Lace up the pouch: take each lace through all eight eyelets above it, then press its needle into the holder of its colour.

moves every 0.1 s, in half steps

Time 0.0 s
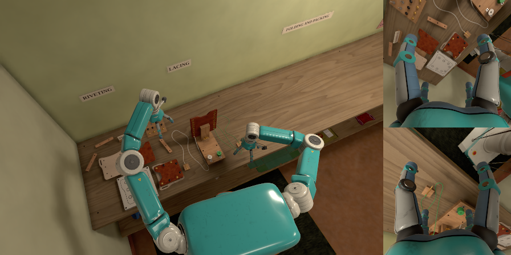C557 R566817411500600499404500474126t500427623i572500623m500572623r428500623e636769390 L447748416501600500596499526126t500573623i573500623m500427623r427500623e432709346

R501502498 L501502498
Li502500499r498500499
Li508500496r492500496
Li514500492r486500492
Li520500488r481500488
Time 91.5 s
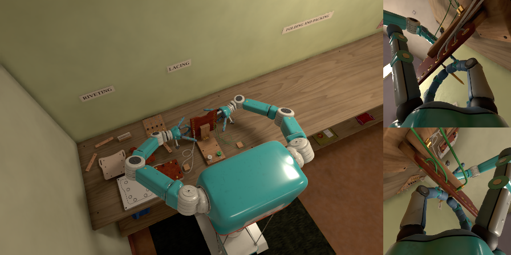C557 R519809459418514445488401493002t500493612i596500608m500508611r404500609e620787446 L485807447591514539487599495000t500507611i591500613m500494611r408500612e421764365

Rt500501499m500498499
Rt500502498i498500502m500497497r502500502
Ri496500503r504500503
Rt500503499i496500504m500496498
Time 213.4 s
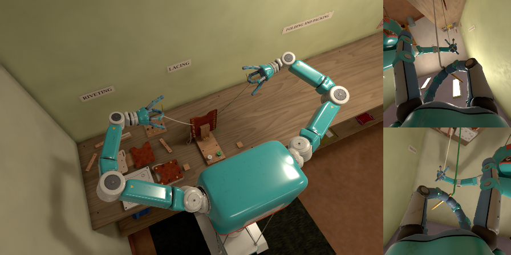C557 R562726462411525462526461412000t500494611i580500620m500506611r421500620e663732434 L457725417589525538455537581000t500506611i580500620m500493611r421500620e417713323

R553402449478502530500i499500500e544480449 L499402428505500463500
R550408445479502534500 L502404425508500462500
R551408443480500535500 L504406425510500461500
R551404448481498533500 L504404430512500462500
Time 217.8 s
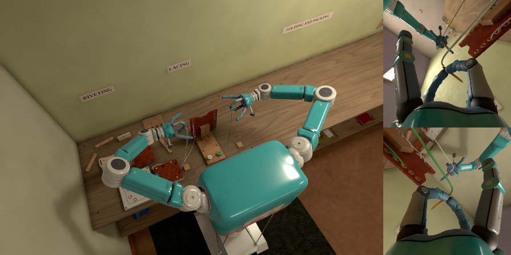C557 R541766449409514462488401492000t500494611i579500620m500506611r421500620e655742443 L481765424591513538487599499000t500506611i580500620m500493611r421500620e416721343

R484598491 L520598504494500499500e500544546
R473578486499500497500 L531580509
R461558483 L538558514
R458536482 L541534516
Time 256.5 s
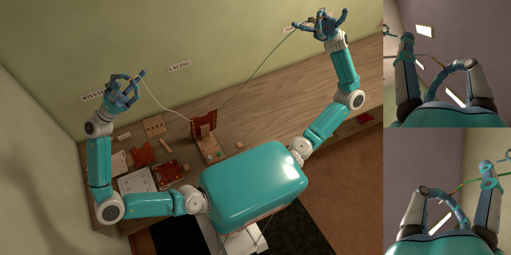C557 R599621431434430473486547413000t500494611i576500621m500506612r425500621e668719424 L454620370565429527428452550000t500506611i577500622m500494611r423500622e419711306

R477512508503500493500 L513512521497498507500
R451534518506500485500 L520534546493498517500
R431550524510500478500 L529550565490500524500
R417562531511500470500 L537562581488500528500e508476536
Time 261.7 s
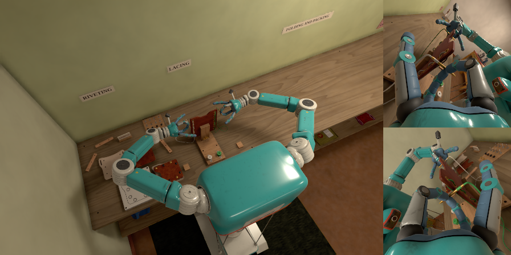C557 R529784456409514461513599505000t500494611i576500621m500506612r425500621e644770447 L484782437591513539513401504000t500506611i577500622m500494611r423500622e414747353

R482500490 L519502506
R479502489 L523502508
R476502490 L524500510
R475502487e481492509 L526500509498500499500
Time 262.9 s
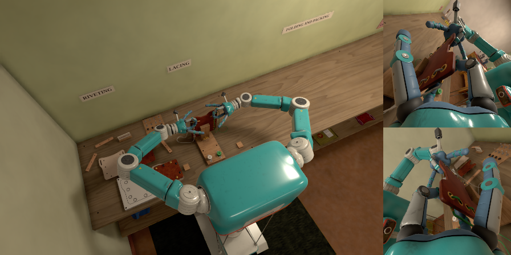C557 R518783451409514461513599505000t500494612i582500619m500507612r418500619e636770450 L495782442591513539512401505000t500507611i583500618m500493611r418500618e417750360

Li503500498r497500498
Ri503500498r497500498
L501502498
hold
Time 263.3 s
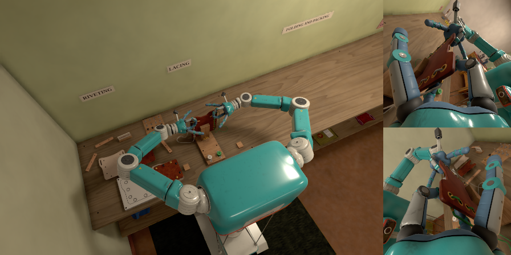C557 R518783451409514461513599505000t500494612i586500617m500507612r415500617e636770450 L495782442591513539512401505000t500507611i585500617m500494611r415500617e417750360

hold
hold
hold
hold
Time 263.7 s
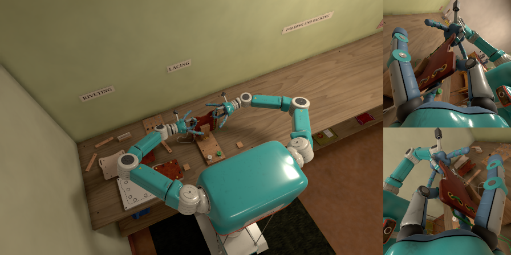C557 R518783451409514461513599505000t500494612i586500616m500507612r414500616e636770450 L495782442591513539512401505000t500507611i585500617m500494611r415500617e417750360

hold
hold
hold
hold
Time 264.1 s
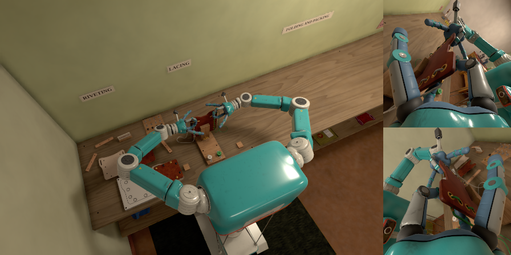C557 R518783451409514461513599505000t500494612i586500616m500507612r414500616e636770450 L495782442591513539512401505000t500507611i585500617m500494611r415500617e417750360

hold
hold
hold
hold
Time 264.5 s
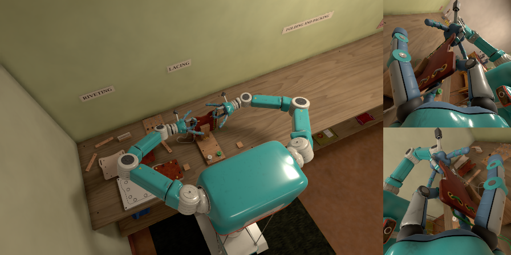C557 R518783451409514461513599505000t500494612i586500616m500507612r414500616e636770450 L495782442591513539512401505000t500507611i585500617m500494611r415500617e417750360

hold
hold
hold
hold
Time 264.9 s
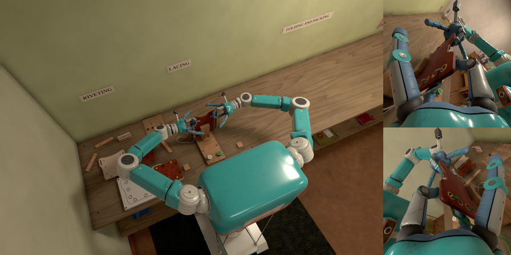C557 R518783451409514461513599505000t500494612i586500616m500507612r414500616e636770450 L495782442591513539512401505000t500507611i585500617m500494611r415500617e417750360

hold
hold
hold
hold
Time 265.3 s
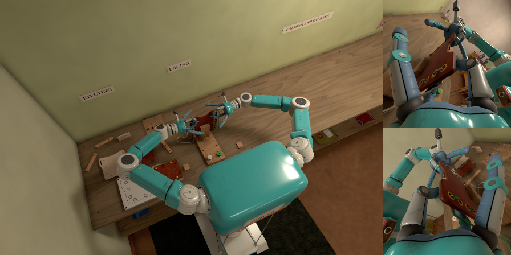C557 R518783451409514461513599505000t500494612i586500616m500507612r414500616e636770450 L495782442591513539512401505000t500507611i585500617m500494611r415500617e417750360

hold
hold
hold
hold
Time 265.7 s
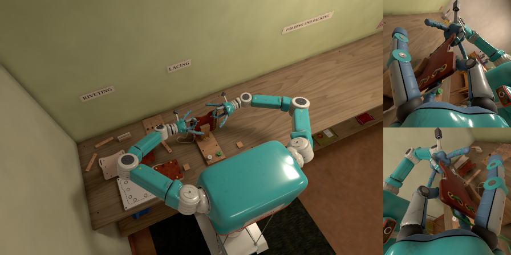C557 R518783451409514461513599505000t500494612i586500616m500507612r414500616e636770450 L495782442591513539512401505000t500507611i585500617m500494611r415500617e417750360

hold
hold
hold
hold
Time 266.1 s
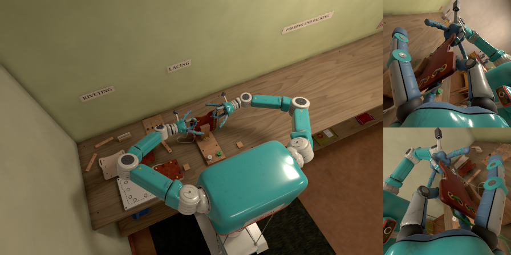C557 R518783451409514461513599505000t500494612i586500616m500507612r414500616e636770450 L495782442591513539512401505000t500507611i585500617m500494611r415500617e417750360

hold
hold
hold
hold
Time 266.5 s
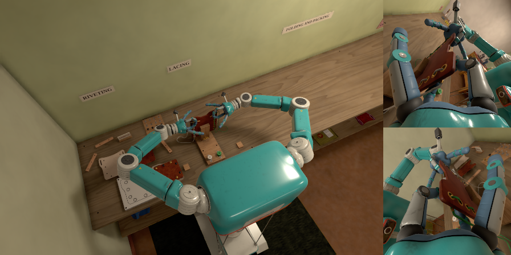C557 R518783451409514461513599505000t500494612i586500616m500507612r414500616e636770450 L495782442591513539512401505000t500507611i585500617m500494611r415500617e417750360

Rt500504497m500494495r499500500 Lt500497498i501500499m500505497r499500499
Rt500506496i499500501m500490493r501500501 Lt500494496i499500500m500508494r500500501
Rt500508494i495500503m500487490r504500503e500500500 Lt500492494i496500502m500511491r504500502e497514497
Ri494500503r506500503 Lr506500503e493534486
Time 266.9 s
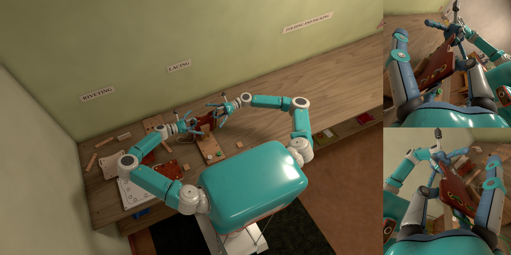C557 R518783451409514461513599505000t500494612i584500618m500507612r416500617e636770450 L495782442591513539512401505000t500507611i583500617m500494611r416500618e417751360

Ri494500503r506500503 L501502498i497500502r504500502e495548487
Ri494500503r505500503 Li497500502r505500503e497548488
Rr505500503 L503500499i496500502r505500503e500552489
L503500499501502498500e502550490
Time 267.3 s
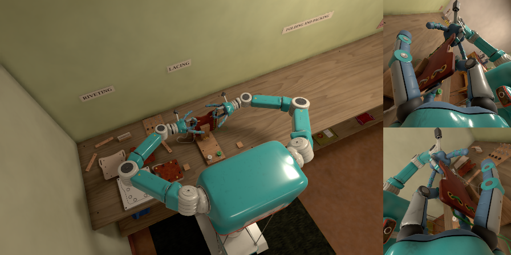C557 R518783451409514461513599505000t500494612i578500620m500507612r421500620e636770450 L495782442591514539513401505000t500507611i580500619m500494611r421500621e416762357

Ri497500501r503500501 L501500498i496500502e505552489
Le507558488
L503500497e511558490
Le514556493
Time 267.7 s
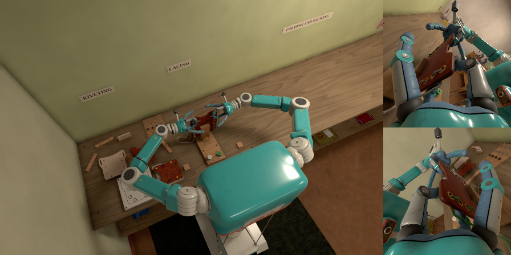C557 R518783451409514461513599505000t500494612i575500621m500507612r424500622e636770450 L495782442591513539512401505000t500507611i577500621m500494611r424500622e418774355

Le518554495
Le524558495
R505502493 L502500490e517544490
R508502486 L505502478e505524485
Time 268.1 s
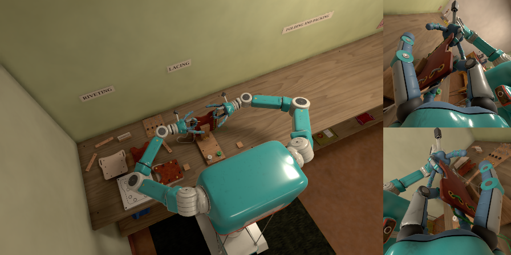C557 R519784451409514461513599505000t500494612i575500621m500507612r424500622e636770449 L495782441591513539512401505000t500507611i576500621m500494611r424500622e422786353

R514500482 L499502471502500501500e494510478
R519500482 L489500471
R524502489 L477500473
R529502499 L465502476502500501500
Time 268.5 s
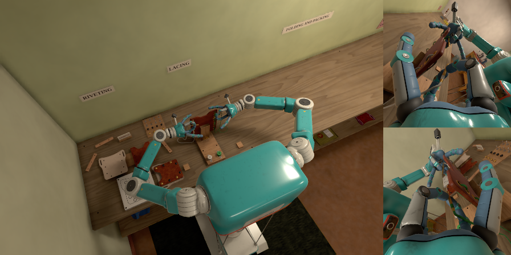C557 R523784448409514461513599505000t500494612i575500621m500507612r424500622e640769448 L492782435591513539513401504000t500507611i576500621m500494611r424500622e420787347

R532502507 L458502477
R535500511 L454502476504500502500
R538500512 L459504465504500506500
R541502511 L464508452504500515500
